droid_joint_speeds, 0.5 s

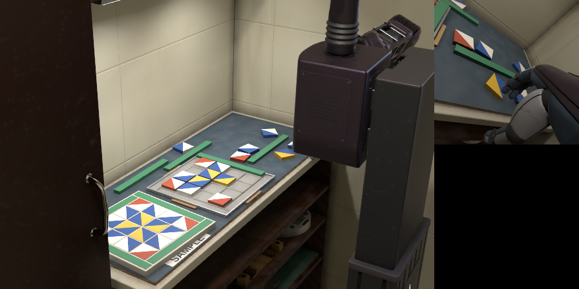R joints 55 97 -122 132 -22 -59 127, 263 -395 73, 15 -8 -99, 85 -49 17, 55, tips 13 5 105, 20 73 106, 5 73 105, -9 34 56, -18 33 50. Torso joints 752. Base. Camera -396 1278 933, 45 -78 -43, -87 -50 1

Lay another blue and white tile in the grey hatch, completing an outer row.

[0.00, 0.00, 0.00, 0.00, -0.01, 0.00, 0.00, 0.31, 0.000, 0.000, 0.000, 0.000, 0.000, 0.000, 0.000, 0.000, 0.000, 0.000, 0.000, 0.000, 0.000, 0.000, 0.000, 0.000, -0.004, -0.009, -0.106]
